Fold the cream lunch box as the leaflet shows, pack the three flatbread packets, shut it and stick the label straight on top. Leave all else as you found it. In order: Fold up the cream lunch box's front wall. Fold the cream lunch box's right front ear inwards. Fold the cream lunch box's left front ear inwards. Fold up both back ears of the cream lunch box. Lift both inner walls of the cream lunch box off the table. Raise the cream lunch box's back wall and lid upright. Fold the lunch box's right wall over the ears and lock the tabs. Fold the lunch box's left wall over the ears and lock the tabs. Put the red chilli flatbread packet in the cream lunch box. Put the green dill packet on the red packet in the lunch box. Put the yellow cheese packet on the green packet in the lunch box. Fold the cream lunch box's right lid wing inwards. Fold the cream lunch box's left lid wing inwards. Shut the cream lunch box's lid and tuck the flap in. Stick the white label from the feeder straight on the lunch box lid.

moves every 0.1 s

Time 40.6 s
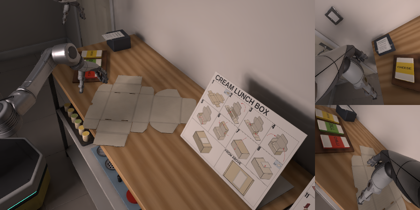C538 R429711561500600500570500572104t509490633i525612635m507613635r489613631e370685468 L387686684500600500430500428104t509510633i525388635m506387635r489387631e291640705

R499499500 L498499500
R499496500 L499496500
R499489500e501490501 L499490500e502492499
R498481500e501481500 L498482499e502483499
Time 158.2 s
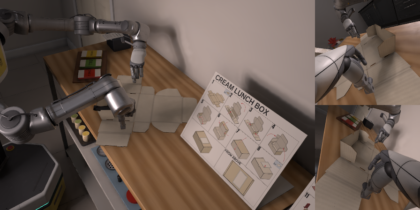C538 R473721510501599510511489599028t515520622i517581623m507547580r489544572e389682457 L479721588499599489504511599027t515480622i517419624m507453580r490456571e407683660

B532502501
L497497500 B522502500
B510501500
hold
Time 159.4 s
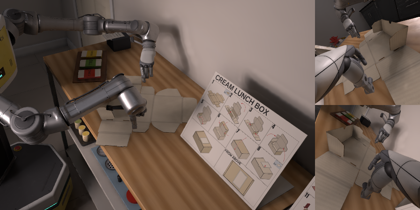C538 R482720510501599510511489599028t515520622i517581623m507547580r489544572e398682457 L488721588500599489504511599027t515480622i517419624m507453580r490456571e416683660

R503516500 L503516498
R507531500 L506530497
R506533501 L505532497
R502522502 L501522497
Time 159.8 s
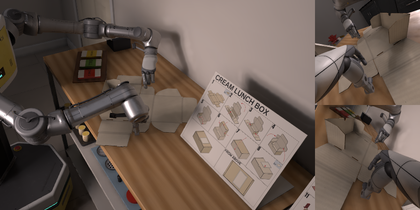C538 R484731510501599511511489599028t515520622i517581623m507547580r489544572e399686460 L490731587499599489504511599027t515480622i517419624m507453580r490456571e417687656

R499510504 L497510496
R498503506 L496502494
R499502508t500501501 L498502493
R500502508 L499502493
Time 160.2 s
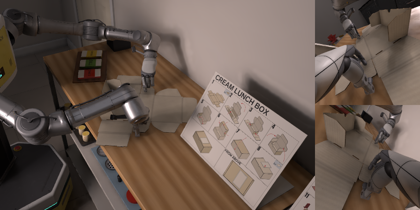C538 R484732512501599510511490599028t515519622i517581623m507547580r489544572e400687462 L490733585500599489504511599028t515480622i517419624m507453580r490456571e417688655

R500502508 L499502493t500499501
R499502507 L499502493
R499503505t500503501 L499502494
Rt501505501 Lt501495501
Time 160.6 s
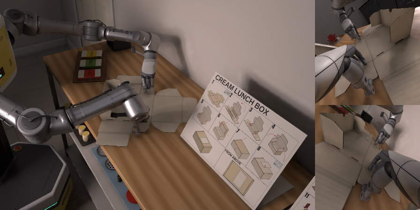C538 R484732514502600510511490599032t514516622i517581623m507547580r489544572e400688463 L490732584500600490504510599032t514484622i517419624m507453580r490456571e417688654

Rt501507501 Lt501493501
Rt501508500 Lt501492501
Rt501509500 Lt501491501
Rt502509500 Lt502490501
R499502503t502510500
R499498503502499500500t502511500 L499498497498500500500t502489500
R499493504504499500500 L499493497496500500500t502488500
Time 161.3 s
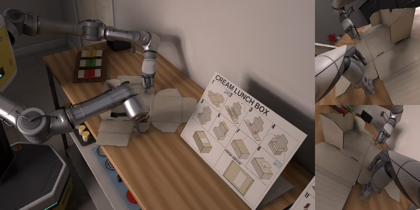C538 R484732514501599510511490599031t514517623i517581623m507547580r489544572e400687463 L490732584500600490504510599031t514484623i517419624m507453580r490456571e417688654

R499488504t502512499 L499488496t502487499
R498484505t502513499 L497484495497501500500
R498482508t502514498 L496482493t503486498
R499482511t503515498 L497483491500500500500t503485497
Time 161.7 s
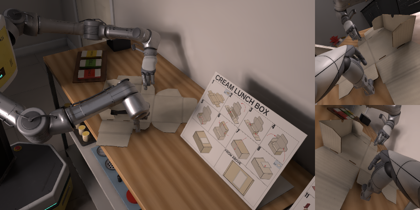C538 R485727515501599512511488599032t514516624i517581623m507547580r489544572e400686462 L490727583500599487504513599031t514484624i517419624m507453580r490456571e417687655

R500484514497500500500t503516497 L498484487504500500500t503484496
R500487516493499501500 L497487484507501500500t503483496
R500491519490499501500t503517496e512483516 L497490481509501500500e510482480
R500494519491500501500t503517497 L497494482510501500500t503484497e508483480
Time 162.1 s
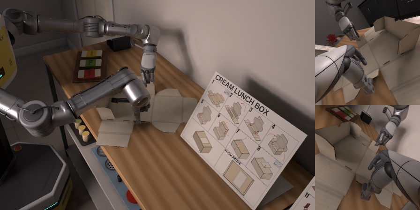C538 R485721519501600503511497599030t514518622i517581623m507547580r489544572e403680465 L490721579500600497504503600028t515481621i517419624m507453580r490456571e420680651

R498499507500500500500 L497499494501500500500e503499493
R497505492510500500500 L498505508490500501500e495514510
R496510484513500500500 L499509517487500501500t501492501
R497510484511500499500t501506501 L499510517489500501500t501495501
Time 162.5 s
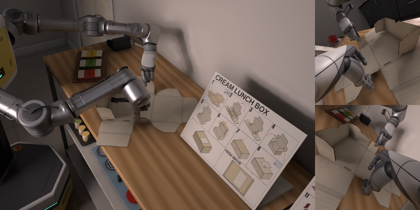C538 R485720517501600509511491599019t516529620i517581623m507547580r489544572e402681463 L490720580500600491504509600019t516471619i517419624m507453580r490456571e419682653

R496512485508500499500t500503501 L499512516492500501500t500498502
R497515487505500500500t500501502 L499514513495500500500t500500502
R498516492503500500500t500499502 L499515508497500500500t499502502
R498514498t499497501 L498513503t499503502
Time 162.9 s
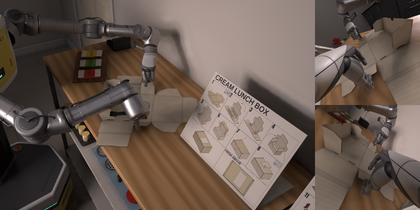C538 R484726512502599517511483598020t516528622i517581623m507547580r489544572e399686460 L490726585499599483504517599020t516472622i517419624m507453580r490456571e417687657

R498508501t499497501 L498508500t499504501
Rt499497500 Lt499503500
Rt500497500 Lt500503500
Lt500503500
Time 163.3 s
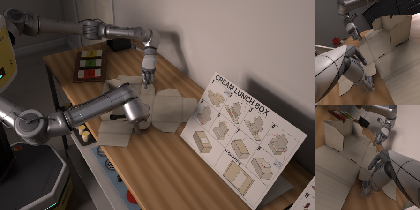C538 R484728512502599517511483598024t515524623i517581623m507547580r489544572e399687460 L490728585499599483504517598024t515477623i517419624m507453580r490456571e416688657

Rt500497500
Lt500502499
hold
L498498501
hold
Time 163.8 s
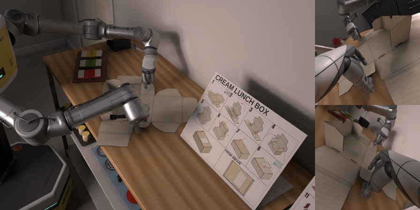C538 R484728512502599517511483598027t515521623i517581623m507547580r489544572e399687460 L490728586499599483504517598027t515479622i517419624m507453580r490456571e416688657

hold
hold
R499499504 L499499496499500500500
R499498507502500500500 L498498493498500500500
R499493509505500499500 L498494492496500500500
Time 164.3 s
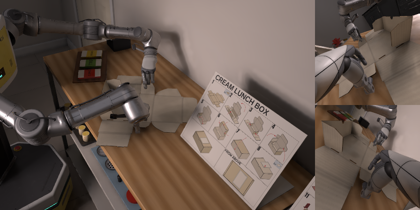C538 R484728513502598518511482598028t515520623i517581623m507547580r489544572e399687461 L490728584499598482504518598027t515480622i517419624m507453580r490456571e416688657

R499488508508500499500 L498488492492500500500
R499485509510500499500 L498485491489500500500
R499484510512500499500 L498484490488500500500
R500483513513500498500 L498483488487500501500t500498501
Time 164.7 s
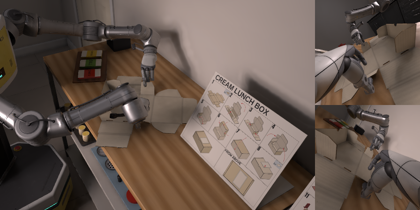C538 R485723518503595531511469594028t515520623i517581623m507547580r489544572e399689460 L489722580499595468504532595028t515481622i517419624m507453580r490456571e416690657

R500484515514500498500i499499500 L497484485486500501500t500500501i500502500
R500487519514500498500t500503499 L497488481486500501500t500496500i501505499m500500499
R500491523513500499500t501509498i501493498m500500498r500500498 L497492477487500500500t501490498i502510497m500500497r500500497e501509488
R501498526509500499500t501517496i502485496m500500496r500500497 L497498474491500500500t502481495i503517494m500500496
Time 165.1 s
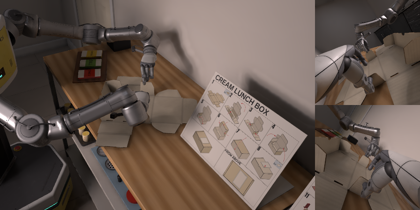C538 R485717526505587549510451586025t515522622i517579623m507547580r489544571e399693463 L489717571498587451504549587023t515478622i517425623m507453579r490456570e415694654

R501505526t501519496i503483495r500500497 L497505475t501481495i503516494r500500497
R501513523499500500500t500509498i501493498m500500496r500500497e507502515 L497513477501500500500t500488497i501509497m500500497r500500497
R500518519496500500500t499494503i499506504m500500502r500500502 L498518481504500500500t499508503i498490505m500500502r500500503
R500522515496500500500t498488504 L497521484504500500500t497513505
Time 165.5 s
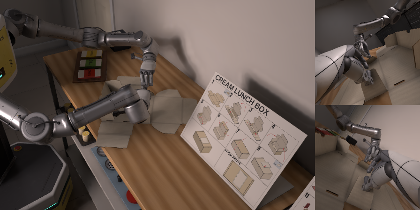C538 R486722536505587550509450586005t517536619i519567620m507547576r489544568e400695468 L488722562497587450504550587001t518462619i519437619m507453576r490456567e416697648

R500521513496500500500t498488504 L498521488504499499500t497515505
R500514507t498492502m500501502 L498514493t498510503m500500503
R499502502t499494501i500502500 L499502499t499508501i500498500
R498489494498500500500t498491501i499505500 L499487507502500500500t498509500i499495500
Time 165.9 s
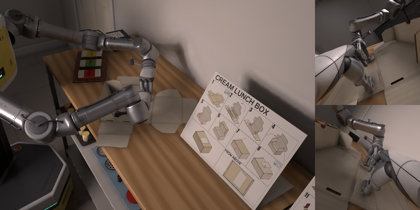C538 R487728539505588546509453588019t516526623i518574624m507547579r489544571e401696471 L488728558498588453503547588021t515477624i518426623m507453580r490456571e416698646

R497478486496500501500t499494501i499502500m500500501 L500477514504500500500t499505500i499498500
R496472478493500501500t499493500i499504500 L500473521507500499500t499505499i499496500
R495474473491500501500t499495499i499504500 L499474526509500499500t500501499i500496500
R494474470489500501500t500500499 L499474531511500500500t500498499e504471514
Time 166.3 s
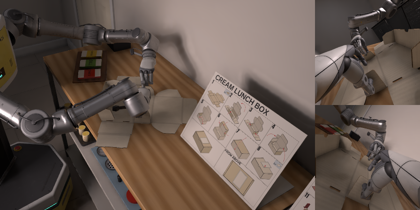C538 R486719530504592538510462592030t514517623i517579624m507547580r489544571e401690465 L488718567499592462503538592030t514483623i517421623m507453580r490456571e417691652

R491473468488500501500t501503499i500502500 L497473534512500500500t501496499i500498500
R480480464489500501500 L487480540511500500500
R470490461492500501500e480491465 L476491544508501500500
R465500459494500501500t500501500 L472500546506501500500
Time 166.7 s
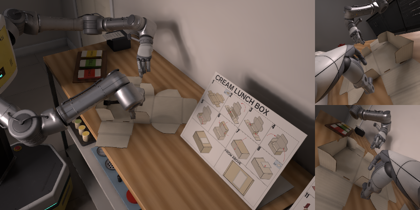C538 R478711515503597524511476597028t515520622i517581624m507547580r489544571e395683453 L483711584499597476504524597027t515480622i517419623m507453580r490456571e414683664

R465505459494500501500 L472504546506500500500
R467511459494499502500 L474510545507500500500
R469516460493499502500 L476516544507500501500e478499532
R474524465494500502500 L480524539506501501500
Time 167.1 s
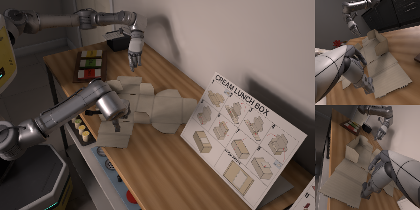C538 R465715497502599514511486598028t515520622i517581624m507547580r489544571e383683438 L473715603500599485503515599027t515480622i517419623m507453580r490456571e404683681

R480528472496500501500 L485529531505501501500
R489520484 L492521517
hold
R499500500 L499500501
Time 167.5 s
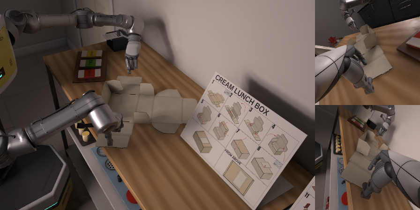C538 R460723489502599511511489599028t515520622i517581624m507547580r489544571e377686434 L469723611499599489504511599027t515480622i517419623m507453580r490456571e399685686

hold
R499501500 L499501500
R502511497499500501500 L501511496
R504522495 L503522493
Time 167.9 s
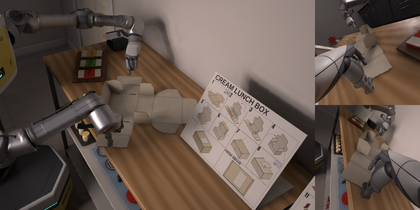C538 R460725489501599510511490599028t515520622i517581624m507547580r489544571e377687434 L469725611499599489504511599027t515480622i517419623m507453580r490456571e399686686

R503524497e505508506 L503524494500499500500
R501518501 L501518496
R499508504 L498509496
R499502506 L498502494
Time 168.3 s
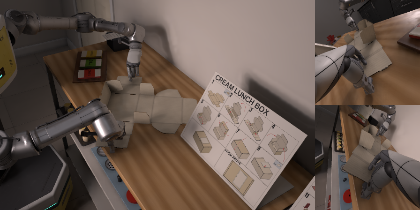C538 R461733489501600510511490599028t515520622i517581624m507547580r489544571e378689436 L470733609499599490503510599027t515479621i517419623m507453580r490456571e400690684

R499502507 L498501493t500500501
R500502508t500501501 L499501492
R500502508 L499501493
R500502508t500502501 L499501493
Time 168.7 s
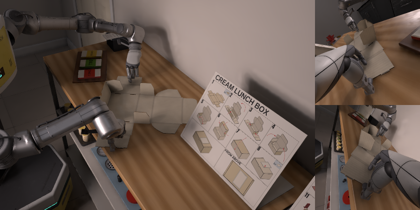C538 R461732491501600509511491599030t514518622i517581624m507547580r489544571e379689436 L470733606499600490503510599029t514482622i517419623m507453580r490456571e401691682

hold
Rt501506501 Lt501495501
Rt501508501 Lt501493501
R500503503501499500500t501509501 Lt501492501
Rt502510501 Lt502491501
Rt502510500 Lt502490501
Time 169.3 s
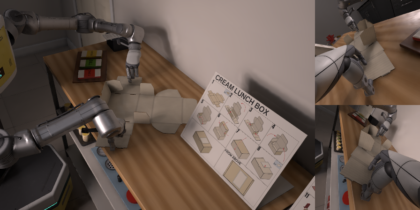C538 R461732492501600509511491599032t514516623i517581624m507547580r489544571e379689437 L470732606500600491503509600031t514484623i517419623m507453580r490456571e401690682

R500503503t502511500 Lt502489500
R500498504502499500500t502512500 L500498497498501500500t502489500
R500492504504499500500 L500492497496501500500t502488500
R499487505t502513499 L499486496
R498483506503500499500t503514497 L497483495t503486498
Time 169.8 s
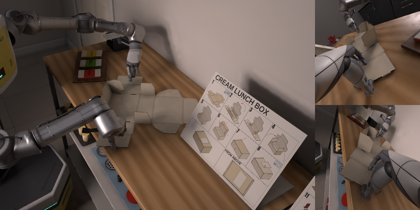C538 R462730492500599511511489599032t514516624i517581624m507547580r489544571e379689436 L470730605499599488503512599032t514484624i517419623m507453580r490456571e401690683

R498481508501500499500t503515497 L496481493t503485497
R499482511t503516496 L497482490500500500500t503484496e507490495
R500484514497499501500t503517496 L498484487503500500500t503483496
R500486517493499501500 L498486483506501500500t504482496
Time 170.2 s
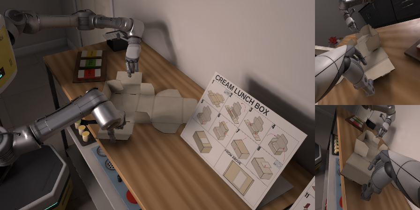C538 R462723494501600510511490599031t514516623i517581624m507547580r489544571e380685437 L470723603500600490503510599031t514484623i517419623m507453580r490456571e403685682

R500489521490500501500t503518496 L497489480509501500500
R500493520490500501500 L497493480510501500500t504482496
R499500507500499501500t503518497 L498500493500501500500t503482497
R497506491511499500500 L499505509489500501500
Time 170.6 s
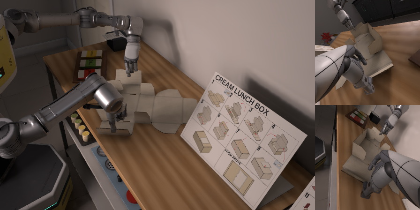C538 R463718499500600499511501599024t515524620i517581624m507547580r489544571e385681439 L470718599501600500504500600025t515477620i517419623m507453580r490456571e407681678

R496510483514500499500t502512500 L499509518487500501500t502487499
R496511483511500499500t501508501 L499511519490500501500t502491500
R496513484507500499500t501505501 L499514517492500500500t501495501
R497516486505500500500t500502502 L499516514494500500500t500498502
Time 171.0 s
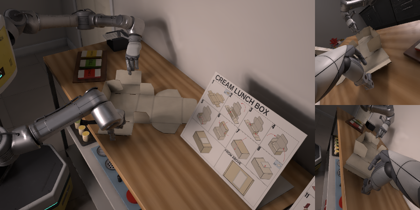C538 R462722492501599514510486599017t517531620i517581624m507547580r489544571e379686436 L470722606500599486504514599017t517469620i517419623m507453580r490456571e401686684

R498516493503500500500t500499502e497507500 L499516508t500501502
R498515499t500497502 L499514502t500502502
R498509501t500497501 L499509499t500503501
Rt500497500 Lt500503501
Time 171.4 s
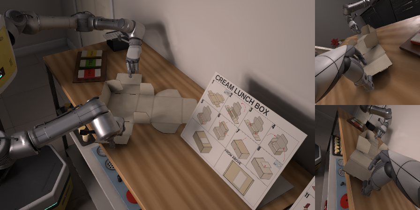C538 R461728490501599516510484598022t516526623i517581624m507547580r489544571e377688435 L470728608500599483504517599022t516474623i517419623m507453580r490456571e399690684

Rt500498499 L499500499t500502500
R499499501t500497499 Lt500503500
Rt500497500 Lt500503500
Rt500497500 Lt500503500
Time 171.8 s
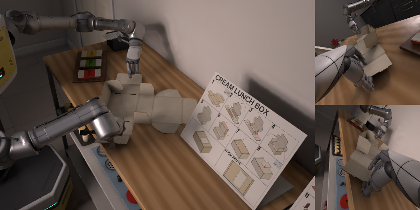C538 R461728490501599516510484598026t515522622i517581624m507547580r489544571e377689435 L470728608500599483504517598025t515478623i517419623m507453580r490456571e399690684

hold
R499501500 L499501500
R499504501 L499504499
R499504503501500500500 L498503497
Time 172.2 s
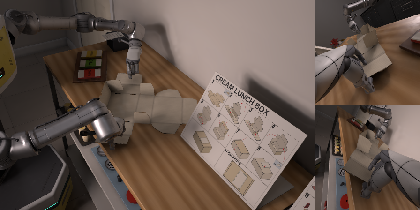C538 R461729490501599516510483598027t515521622i517581624m507547580r489544571e377689435 L470729607500599483504517598026t515479623i517419623m507453580r490456571e399690684

R500499505 L498499495499500500500
R500492506502500499500 L498493494497500500500
R499487507505500499500 L498488493495500500500t500499499
R499486508507500499500 L498486493493500500500
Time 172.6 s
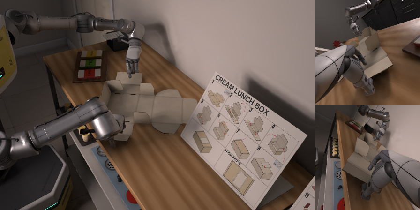C538 R462726493502598521510478597030t514518622i517581624m507547580r489544571e378689435 L470726605500598478504522598030t514482622i517419623m507453580r490456571e399691684

R500486509508500499500 L498485491492500501500
R500485510509500499500 L499485490491500501500t501497500e502501497
R500484511511500499500t500502500 L498483489488500501500
R500484514513500499500 L498484486486500500500
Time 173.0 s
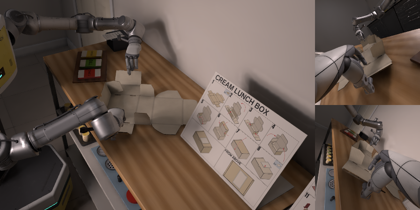C538 R462719498503594535510465593028t515520622i517581624m507547580r489544571e377691436 L469719600499593464504536593027t515480622i517419623m507453580r490456571e399691684

R500486518515500498500 L497486483485500500500
R500490522513500499500 L497490479487500501500
R500495524508500499500 L497496476492500501500
R500498515501500500500 L498498486499500500500
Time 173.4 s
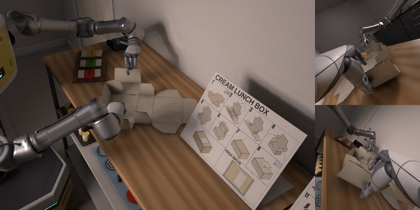C538 R463716507505587548509452587029t514519622i517581624m507547580r489544571e378696438 L469716590498587451503549587027t515480622i517419623m507453580r490456571e399697681

R499498495494500501500t501503500e504489499 L499498505506500499500
R498498480489500501500 L500498520511500499500
R497499475486500501500 L501500525514500499500
R497495479486500501500 L501496522514500500500
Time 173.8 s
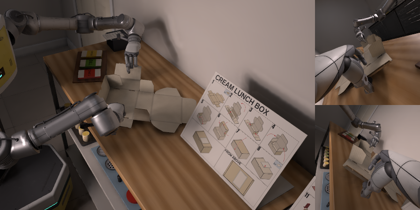C538 R462716499503594534510466594026t515522622i517581624m507547580r489544571e378690436 L469716599499594466504534594026t515479622i517419623m507453580r490456571e400691683

R497486483487500501500 L501486517513500500500
R498474490490500501500t500499500 L500474510510500499500
R498463499493500501500 L499463502507500499500e510472497
R499467503495500501500t500498500 L498466498505500500500t500501500
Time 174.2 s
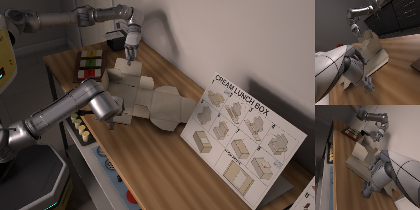C538 R462705495502598521510479597027t515521622i517581624m507547580r489544571e380681435 L470705602499598478504522598026t515479622i517419623m507453580r490456571e402681684

R499482502 L498481497
L499495499
R500499500
hold
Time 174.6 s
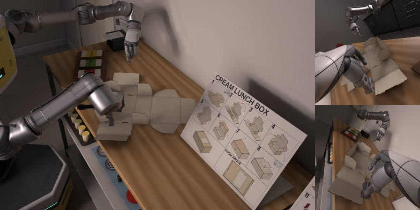C538 R462703495501598520510480597028t515520622i517581624m507547580r489544571e381678435 L470702602499598480504520598027t515479622i517419623m507453580r490456571e403678683

hold
Rt500500501i500501502
Rt499495506i501508507m499501512r500498506
Rt496484511i503520511m499510533r499500526
Rt495474510i505526509m499540550r498529554
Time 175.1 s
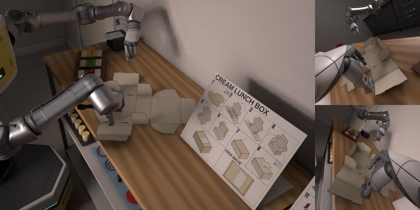C538 R462702495501598520510480597038t513515629i517591631m506548594r489541580e381678435 L469702602499598480504521598027t515479622i517419623m507453580r490456571e403678683

Rt496477505i506519505m501556542r498559553
Ri505510500m501547521r501560532
Rt499493498i503504499m501526503r501539507
Rm500515499r501517499
